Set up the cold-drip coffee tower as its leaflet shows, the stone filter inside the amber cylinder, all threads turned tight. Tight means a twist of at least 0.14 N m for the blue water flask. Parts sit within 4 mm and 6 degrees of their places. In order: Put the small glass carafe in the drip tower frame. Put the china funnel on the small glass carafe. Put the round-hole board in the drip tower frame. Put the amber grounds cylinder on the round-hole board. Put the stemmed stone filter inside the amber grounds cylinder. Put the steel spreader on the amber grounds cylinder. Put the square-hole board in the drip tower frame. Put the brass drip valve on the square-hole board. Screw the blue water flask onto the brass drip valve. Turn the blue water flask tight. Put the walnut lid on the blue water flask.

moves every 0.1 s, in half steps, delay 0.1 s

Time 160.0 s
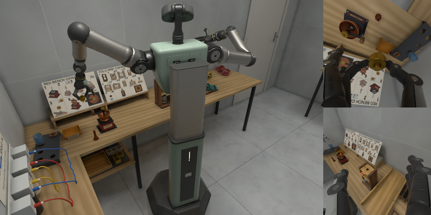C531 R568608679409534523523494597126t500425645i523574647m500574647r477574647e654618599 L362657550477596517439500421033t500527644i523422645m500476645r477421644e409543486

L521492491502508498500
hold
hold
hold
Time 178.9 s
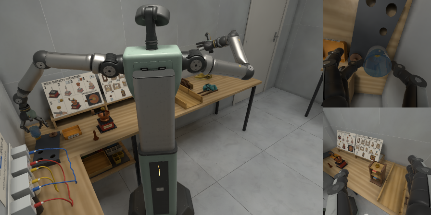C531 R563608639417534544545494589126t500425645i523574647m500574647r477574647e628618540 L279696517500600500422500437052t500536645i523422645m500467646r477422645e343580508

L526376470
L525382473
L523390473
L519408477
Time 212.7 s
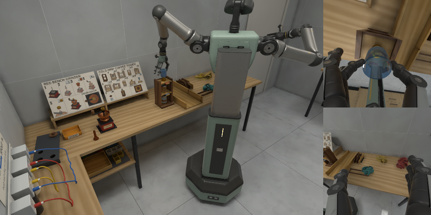C531 R728608703432534565567494574126t500425645i523574647m500574647r477574647e764618590 L500662675500600502577499564052t500536645i523421645m500466646r477423645e496539618

L500502498500528500500
L498502498500528500500
L498500496500528500500
L499500496500530500500
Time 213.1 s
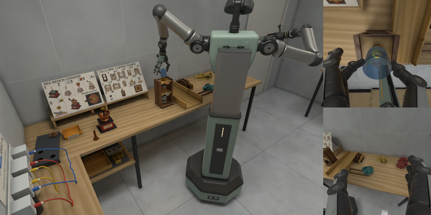C531 R728608703432534565567494574126t500425645i523574647m500574647r477574647e764618590 L500662675500600502589499546052t500536644i523421645m500466646r477423645e497539619

L499502496500530500500
L500502498502528500500
L500500498502528500500
L500500498500524500500
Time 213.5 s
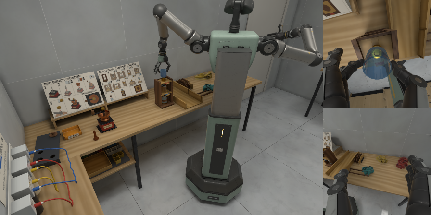C531 R728608703432534565567494574126t500425645i523574647m500574647r477574647e764618590 L500662675501600502596499526052t500536644i523421645m500466646r477423645e498538619

L500502498500516500500
L498502498500510500500
L498500498500510500500
L500500498500498500500
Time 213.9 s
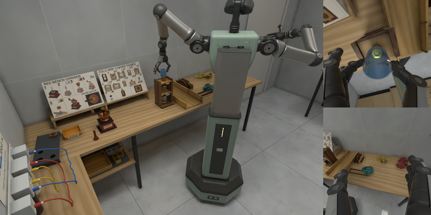C531 R728608703432534565567494574126t500425645i523574647m500574647r477574647e764618590 L500663675501600502599499516052t500536644i523421645m500466646r477423645e498537620

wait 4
Lt500494499i500501500m500511498
L500502498t500499500i500501500m500503500
Lt500501500i500499500m500499500
Li500499500
Lt500501500
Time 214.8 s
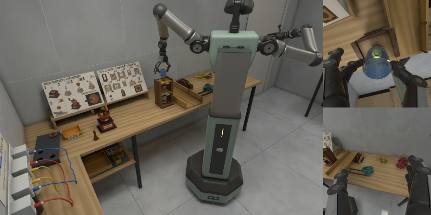C531 R728608703432534565567494574126t500425645i523574647m500574647r477574647e764618590 L500663675500600502598499517055t500537644i523421645m500464646r477423645e498537620

Lt500501500m500499500
Lt500504500m500497500
Lt500508500i500491495m500493500r500489495
Lt500506500i500486492m500494500r500486492
Li500485491m500497500r500483489
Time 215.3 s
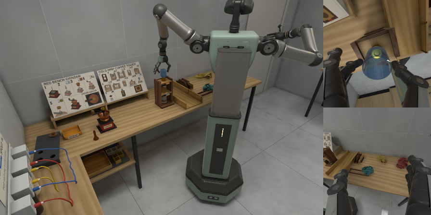C531 R728608703432534565567494574126t500425645i523574647m500574647r477574647e764618590 L500663675501600502598499517064t500542645i523417643m500460646r477417643e498538620

L498496498t500501500i500487491r500486490
L498484498i500490492r500488491
L500470498i500493494e505494477
L499458496i500495496r500496496e501502464
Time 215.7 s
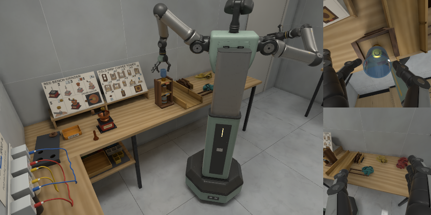C531 R728608703432534565567494574126t500425645i523574647m500574647r477574647e764618590 L499661675501600502598499517068t500544645i523401632m500458646r477401632e498537619

L499454496t500498500m500502500e497508460
L498448498t500495500m500505500e495512458
L498442498t500491500m500509500r500499499e493516459
L498450498t500489500m500511500e491520465
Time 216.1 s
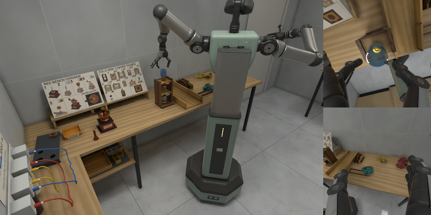C531 R728608702432534565567494574126t500425645i523574647m500574647r477574647e764618590 L500650674501600502598499518063t500542645i523397629m500461646r477398629e498538610

L498464498t500488500m500512500e489520479
L500482498t500489500m500512500e493514491
Lt500499500m500502500
Lt500495499i500502501m500507498r500501501
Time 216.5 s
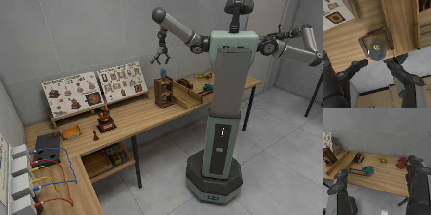C531 R728608703432534565567494574126t500425645i523574647m500574647r477574647e764618590 L500644674501600502598499518038t500530645i523397629m500474646r477398629e497542604

Lt500498500i500500499m500502500r500499500
Lt500496500i500499499m500503500
Lt500496500m500501501 B497504502
Lt500499500m500502500r500501501 B489512508
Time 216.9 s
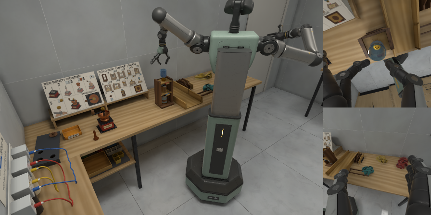C531 R728608703432534565567494574126t500425645i523574647m500574647r477574647e764618590 L500644674501600502598499518033t500527645i523397629m500477646r477396628e496542604

Lt500501500m500499500 B480522515
Lt500498500m500500501 B471532521
Lt500497500i500502501m500505499 B464539526
Lt500493499i500505504m500511497r500503503 B460543529
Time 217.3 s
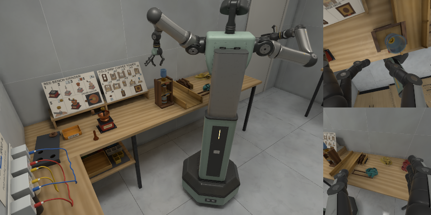C531 R710608701429534561563494577126t500425645i523574647m500574647r477574647e754618590 L484643661500600501597499523031t500526644i523397629m500477647r477397629e486542593

Lt500500501i500499500m500499500r500500499 B459544530
L504498501t500500501m500496501r500500499 B461542528
Lr500498498 B466538526
Lt500501500 B471532522
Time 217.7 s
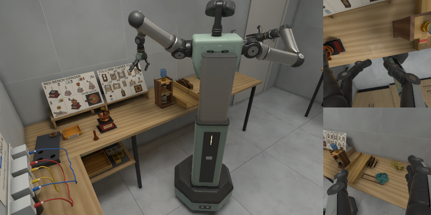C531 R677607693424534555556494582126t500425645i523574647m500574647r477574647e732618588 L455644634501600502595499531027t500524645i523398629m500479646r477399630e465542568

B479522516
B489512508
B496507504
B494511506
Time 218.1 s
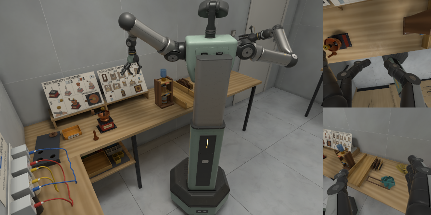C531 R663607689422534552553493585126t500425645i523574647m500574647r477574647e720618586 L444644621501600502594498535029t500524645i523397629m500478646r477397629e454542553

B486522513
B478535520
B472544525
B468550529
